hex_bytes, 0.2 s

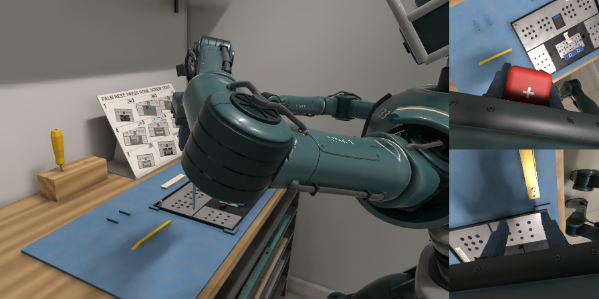R 148 390 987, 1 100 0, 90 0 -43, 52. L -56 216 652, -18 90 40, 91 0 41, 42. Base. Camera 458, 2 33 94, 100 -5 0

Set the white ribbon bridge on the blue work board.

57D7347EE80080080087F800800800800800800B5C800800800
